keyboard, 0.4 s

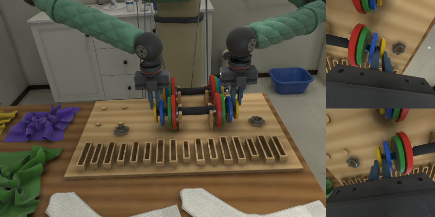R -64 505 820, 0 100 0, 100 0 -2, 9. L 212 506 815, 0 100 0, 100 0 -2, 9. Camera 613, -4 54 84, 100 7 0

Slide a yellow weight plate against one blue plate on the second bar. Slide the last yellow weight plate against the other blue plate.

R> d11 f1 x9 L> a11 f1 x9
